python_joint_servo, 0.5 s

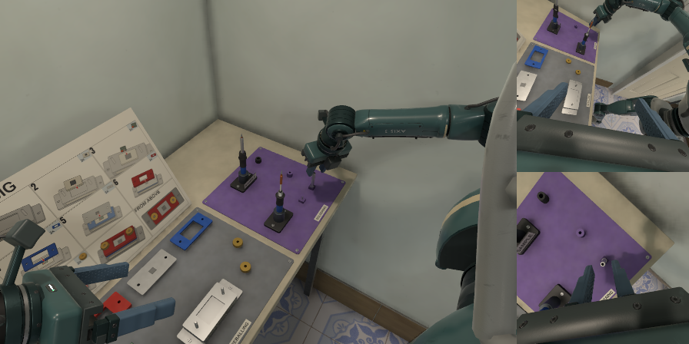R joints 27 86 -41 103 -113 67 -123, 421 -516 82, 26 -20 -95, -58 -81 1, 29. L joints 62 29 -44 92 -68 88 -29, 445 31 282, -27 -79 -55, -94 11 31, 110. Torso joints 399. Base. Camera 196 122 693, 40 -61 -69, -84 -54 0
right.servo_j([0.475, 1.492, -0.709, 1.795, -1.978, 1.173, -2.152])
right.gripper.move(0.029)
left.servo_j([1.090, 0.514, -0.760, 1.601, -1.187, 1.530, -0.514])
left.gripper.move(0.110)
torso.move(0.399)
base.move(0.000, 0.000, 0.000)

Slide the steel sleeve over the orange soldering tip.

right.servo_j([0.458, 1.457, -0.724, 1.755, -2.010, 1.143, -2.158])
